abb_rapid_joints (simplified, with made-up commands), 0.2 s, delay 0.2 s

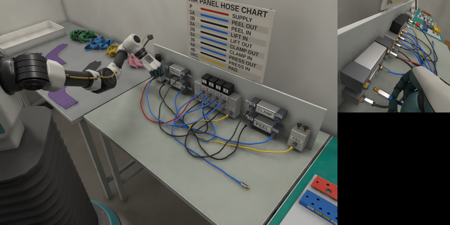R joints 42 34 50 -14 -105 123, 424 -643 108, 13 -20 -97, -84 -55 0, 0, tips 17 37 107, 19 52 108, 7 45 62, -10 44 55, -22 43 50. Torso joints 359. Base. Camera -812 -502 854, 77 -11 -63, -20 -98 -7
MoveAbsJ [41.9,33.8,50.0,-13.5,-105.4,123.4], v10, fine, tool0;
g_MoveTo 0.0;
Set_thumb [17.3,36.9,107.4];
Set_index [19.0,52.2,108.1];
Set_middle [6.8,45.3,61.5];
Set_ring [-10.0,43.9,54.8];
Set_little [-22.4,42.6,50.1];
Set_torso [358.6];
Set_base [0.0,0.0,0.0];

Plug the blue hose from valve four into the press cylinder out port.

MoveAbsJ [43.1,33.9,48.0,-14.0,-104.3,123.1], v40, fine, tool0;
g_MoveTo 0.1;
Set_thumb [19.4,50.5,98.9];
Set_index [22.2,40.1,100.7];
Set_middle [6.7,44.8,62.3];
Set_ring [-10.2,43.4,55.3];
Set_little [-21.5,41.6,50.4];
